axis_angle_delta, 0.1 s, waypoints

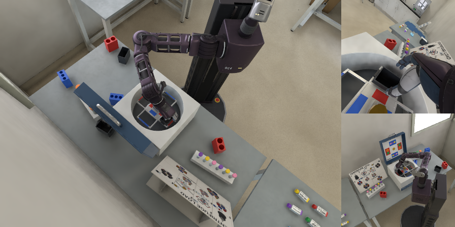R 331 -345 941, -8 9 -99, 69 72 1, 64, tips 12 1 105, 20 77 106, 5 77 106, -8 34 53, -18 33 47. Base. Camera 734 -459 1932, -38 11 -92, 6 99 10

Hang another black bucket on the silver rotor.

position: 0.0 0.0 2.4; rotation: 0.50 0.87 0.00 0.1; gripper: 6.3; thumb: 0.0 0.1 0.0; index: 0.0 0.0 0.0; middle: 0.0 0.0 0.0; ring: 0.0 0.0 0.1; little: 0.0 0.1 0.0
base: 0.0 0.0 0.0
